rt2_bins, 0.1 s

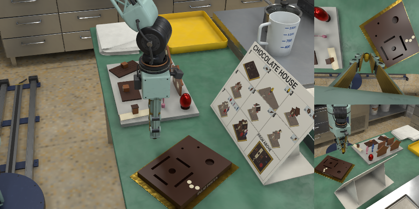R 715 -332 95, 0 1 -100, -13 -99 -1, 25. Camera 512 -1253 909, 18 78 -61, 97 -23 0

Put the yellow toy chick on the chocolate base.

0 129 123 128 128 127 153 226
